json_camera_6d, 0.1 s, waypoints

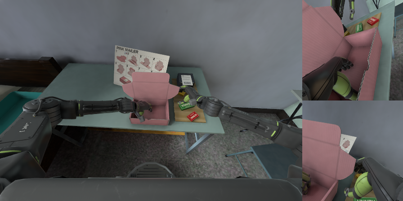R 171 -26 668, -50 22 84, 2 -96 27, 60, tips 14 9 125, 21 84 125, 4 84 125, -13 85 122, -28 87 109. L -40 94 731, 1 60 80, -72 56 -41, 86, tips 15 5 124, 21 -96 126, 4 -95 124, -12 -97 121, -27 -95 107. Base. Head 0 53. Camera 1434, 0 -61 -79
{"right": {"position": [0.171, -0.026, 0.668], "rotation": [-0.866, -0.147, -0.478, 0.016, -0.964, 0.267], "gripper": 0.060, "thumb": [0.014, 0.009, 0.125], "index": [0.021, 0.084, 0.125], "middle": [0.004, 0.084, 0.125], "ring": [-0.013, 0.085, 0.122], "little": [-0.028, 0.087, 0.109]}, "left": {"position": [-0.040, 0.094, 0.731], "rotation": [0.693, 0.575, -0.434, -0.720, 0.558, -0.411], "gripper": 0.086, "thumb": [0.015, 0.005, 0.124], "index": [0.021, -0.096, 0.126], "middle": [0.004, -0.095, 0.124], "ring": [-0.012, -0.097, 0.121], "little": [-0.027, -0.095, 0.107]}, "base": [0.000, 0.000, 0.000], "head": [0.001, 0.918]}

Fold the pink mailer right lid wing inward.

{"right": {"position": [0.168, -0.011, 0.657], "rotation": [-0.872, -0.140, -0.470, 0.008, -0.962, 0.271], "gripper": 0.060, "thumb": [0.015, 0.009, 0.124], "index": [0.021, 0.085, 0.125], "middle": [0.004, 0.085, 0.125], "ring": [-0.013, 0.085, 0.122], "little": [-0.028, 0.086, 0.109]}, "left": {"position": [-0.042, 0.103, 0.739], "rotation": [0.694, 0.573, -0.436, -0.720, 0.549, -0.425], "gripper": 0.085, "thumb": [0.015, 0.002, 0.124], "index": [0.021, -0.097, 0.126], "middle": [0.004, -0.099, 0.127], "ring": [-0.012, -0.097, 0.121], "little": [-0.027, -0.097, 0.106]}, "base": [0.000, 0.000, 0.000], "head": [0.007, 0.914]}
